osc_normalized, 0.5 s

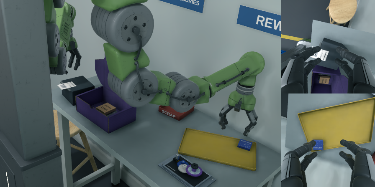R 575 -255 890, -1 0 -100, -41 91 1, 64, tips 18 -40 147, 18 40 147, -18 40 147, -18 -40 147. L 270 439 939, 1 0 -100, 97 22 1, 40, tips 18 28 147, 18 -28 147, -18 -28 147, -18 28 147. Base. Camera -375 -799 1581, 58 66 -48, 77 -64 5

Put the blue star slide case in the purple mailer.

[0.179, -0.167, -0.174, 0.011, -0.009, 0.011, -0.03, 0.000, 0.000, 0.000, 0.000, 0.000, 0.000, 0.000, 0.000, 0.000, 0.000, 0.000, 0.000, 0.001, -0.002, 0.001, 0.000, 0.000, 0.000, 0.37, 0.000, 0.000, 0.000, 0.000, 0.000, 0.000, 0.000, 0.000, 0.000, 0.000, 0.000, 0.000, 0.000, 0.000, 0.000]
